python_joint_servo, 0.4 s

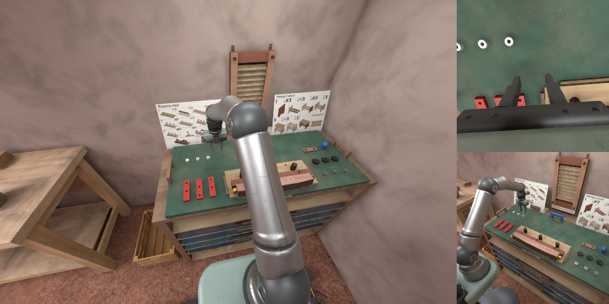R joints -6 41 3 79 -2 61 10, 641 81 146, -1 0 -100, -1 -100 0, 41. Torso joints 572. Base. Camera 14 135 718, 71 -14 -69, -19 -98 0
arm.servo_j([-0.101, 0.715, 0.054, 1.376, -0.042, 1.061, 0.170])
arm.gripper.move(0.041)
torso.move(0.572)
base.move(0.000, 0.000, 0.000)

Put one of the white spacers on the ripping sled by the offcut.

arm.servo_j([-0.169, 0.951, 0.057, 1.051, -0.046, 1.139, 0.220])
